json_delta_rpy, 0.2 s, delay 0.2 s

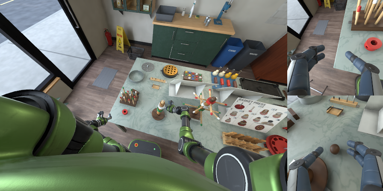R 574 -131 79, 67 38 -64, 49 -87 0, 60, tips 0 -39 145, 12 38 147, -12 38 146. L 326 428 130, 71 23 -66, 7 -96 -26, 52, tips 0 35 145, 12 -34 147, -12 -34 146. Base. Camera 99 14 1009, 49 10 -87, 20 -98 0

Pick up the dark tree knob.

{"right": {"position": {"x": 6.4, "y": 5.1, "z": -21.2}, "grip": 0.37, "thumb": {"thumb_x": 0.0, "thumb_y": 2.7, "thumb_z": -0.1}, "index": {"index_x": 0.0, "index_y": -2.7, "index_z": 0.5}, "middle": {"middle_x": 0.0, "middle_y": -2.3, "middle_z": -0.1}}}
